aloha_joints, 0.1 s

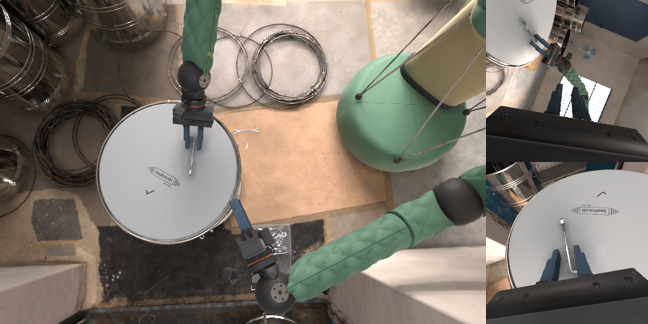R joints 57 69 -93 94 -72 9 -38, 776 -469 581, 62 46 -64, 59 -80 0, 26. L joints 41 -9 -23 62 90 -90 -160, 822 -248 773, -38 -91 -16, 7 -20 98, 18. Torso joints 572. Camera 827 -228 1534, -12 -10 -99, -68 74 1
[0.709, -0.151, -0.396, 1.084, 1.563, -1.572, -2.787, 0.16, 0.997, 1.207, -1.616, 1.636, -1.263, 0.162, -0.661, 0.24, 0.572]

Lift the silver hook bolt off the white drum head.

[0.710, -0.151, -0.396, 1.084, 1.563, -1.572, -2.787, 0.16, 0.988, 1.207, -1.605, 1.635, -1.251, 0.165, -0.674, 0.00, 0.572]
